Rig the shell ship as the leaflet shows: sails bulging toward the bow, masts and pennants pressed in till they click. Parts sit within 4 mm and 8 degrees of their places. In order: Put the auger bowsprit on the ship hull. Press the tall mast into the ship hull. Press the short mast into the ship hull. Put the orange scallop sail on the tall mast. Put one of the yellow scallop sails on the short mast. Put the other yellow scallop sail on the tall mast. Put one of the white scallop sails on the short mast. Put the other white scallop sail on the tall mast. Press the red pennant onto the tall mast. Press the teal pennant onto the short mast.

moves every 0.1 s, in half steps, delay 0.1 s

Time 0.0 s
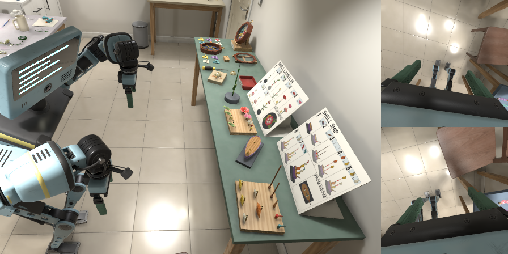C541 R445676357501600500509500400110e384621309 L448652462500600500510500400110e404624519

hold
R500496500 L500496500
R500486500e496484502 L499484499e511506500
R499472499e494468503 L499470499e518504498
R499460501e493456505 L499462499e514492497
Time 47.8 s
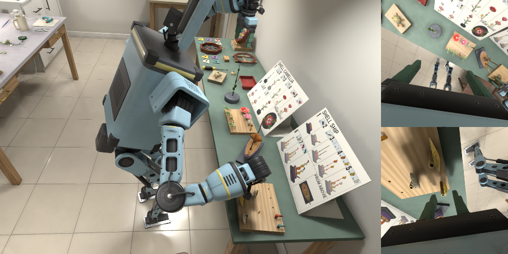C541 R571708399502591541400500505038e497674357 L574614546500600500533500406110e519594586

R500528500
R500516500
hold
hold
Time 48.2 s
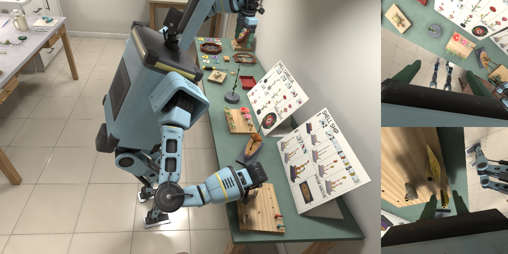C541 R572713399502591542400500505038e496675358 L574614546500600500533500406110e519594586

R500500500500500500475
hold
hold
hold
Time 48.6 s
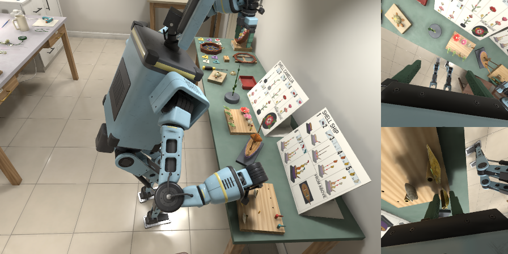C541 R572713399502591542400500505017e496675358 L574614546500600500533500406110e519594586

hold
hold
R500490500500500500496
R500480500
R500470500
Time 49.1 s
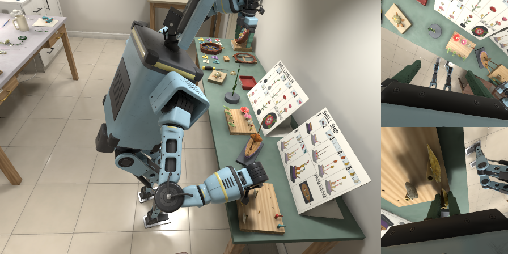C541 R572711399502591541400500505017e496675357 L574614546500600500533500406110e519594586

R503460503500498500500
R516452518500486500500
R534448534500472500500
R544450543499464501500
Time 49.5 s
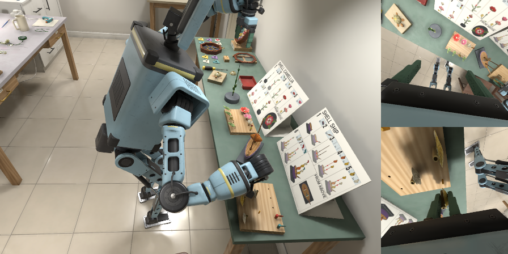C541 R575701403498591541400500494017e505669355 L574614546500600500533500406110e519594586

R546450548501464501500
R545446549501464501500
R540446548501464499500
R536446544501466499500
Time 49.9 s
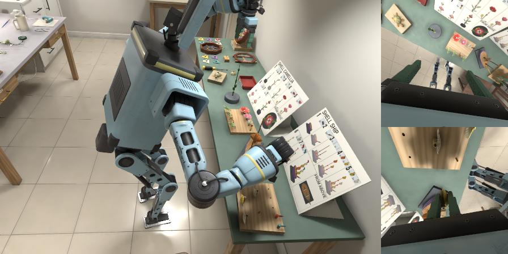C541 R585690413486591539406499467017e526648353 L574614546500600500533500406110e519594586

R533450541500468500500e570340521
R530448544500468500500
R526446551501464501500
R522444559503464500500e559416560
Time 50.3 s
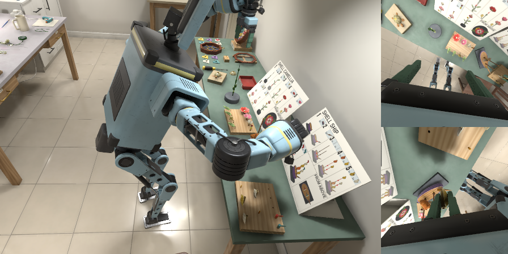C541 R592678423476591534417499444017e541617362 L574614546500600500533500406110e519594586

R516450566503464500500e555438561
R507466572500462500500e554448566
R505488578500462500500
R503512565500468500500
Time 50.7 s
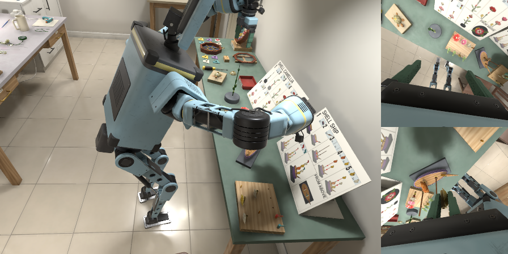C541 R594671439467591526436499423017e554605376 L574614546500600500533500406110e519594586

R502528545501474501500
R501528523503484500500
hold
hold
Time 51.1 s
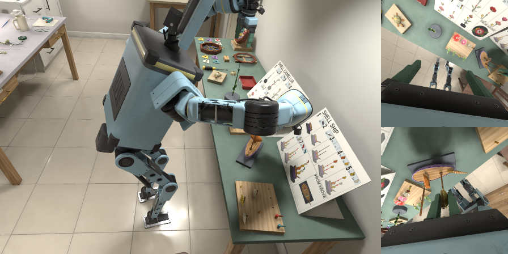C541 R594676446464591522447500415017e559604383 L574614546500600500533500406110e519594586

hold
R499500501
R492502506499500499500
R482502511
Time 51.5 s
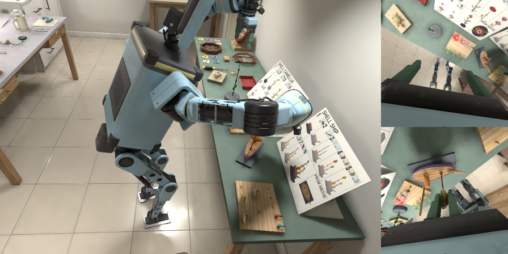C541 R593676446465591522447500415017e559604383 L574614546500600500533500406110e519594586

R478504512499498499500
R481508509
R489510506
R497508503
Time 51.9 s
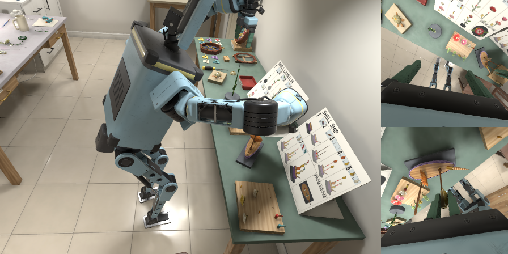C541 R590677448465591521448500415017e558604383 L574614546500600500533500406110e519594586

R500510500
R500512500
hold
hold
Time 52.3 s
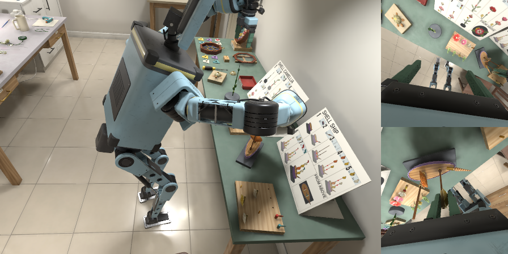C541 R590679448465591521448500415017e559604383 L574614546500600500533500406110e519594586

hold
R500516500
R501536499
R501554499
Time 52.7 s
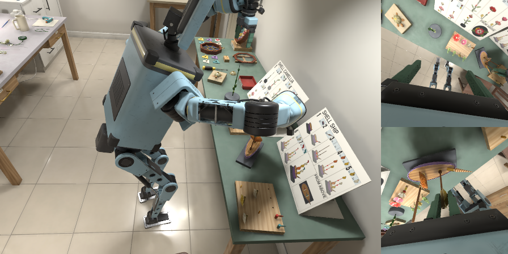C541 R590683448465591521448500415017e560606383 L574614546500600500533500406110e519594586

R501566499
R499568499
R499562499
R501548499
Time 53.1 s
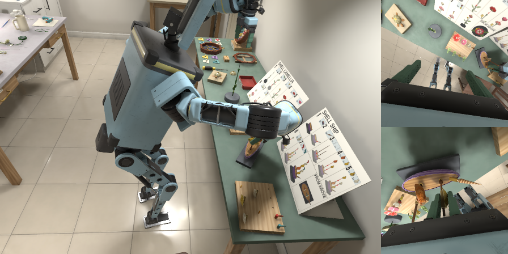C541 R590697448465591521448500415017e563611385 L574614546500600500533500406110e519594586

R501534499
hold
R499504499500500500521
hold
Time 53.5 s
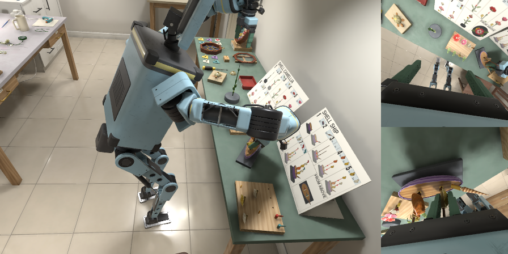C541 R590701448465591521448500415021e565613386 L574614546500600500533500406110e519594586

R500500500
hold
hold
hold
R504486498
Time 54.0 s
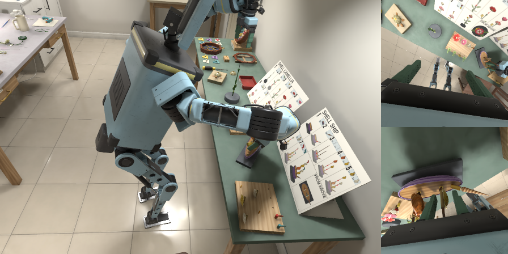C541 R590701448465591521448500415038e565613386 L574614546500600500533500406110e519594586

R508472494
R512458492
R515450489500502500500
R526442469500516500500
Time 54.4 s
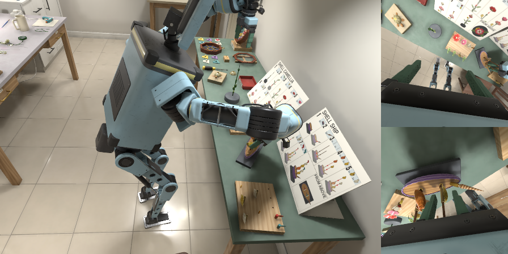C541 R592694447465591521448500415038e563610384 L574614546500600500533500406110e519594586

R532442445500530500500
R519452423500536500500
R498466411499538501500
R479482407499538501500
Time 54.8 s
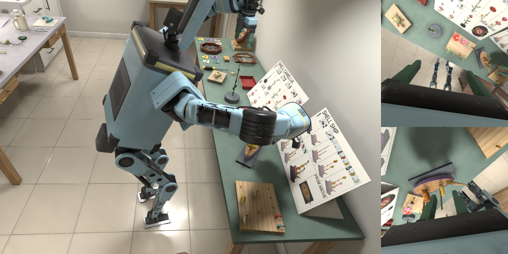C541 R596683434471591529430500429038e551611371 L574614546500600500533500406110e519594586

R469494409500536500500
R467504421500532500500
R468512435500528500500
R468516438500528500500e429654465
